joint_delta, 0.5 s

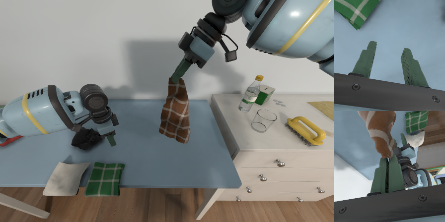R joints 132 24 -83 77 120 -80 -33, 548 -25 1171, 0 53 -85, -100 0 0, 2. L joints 108 44 -87 98 85 -90 -7, 521 232 908, -1 1 -100, 87 49 -1, 40. Torso joints 422. Base. Head 0 40. Camera 191 0 1340, 77 0 -64, 0 -100 0

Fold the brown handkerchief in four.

R500500500500500500500498 L472541545524532579417501 B500500500
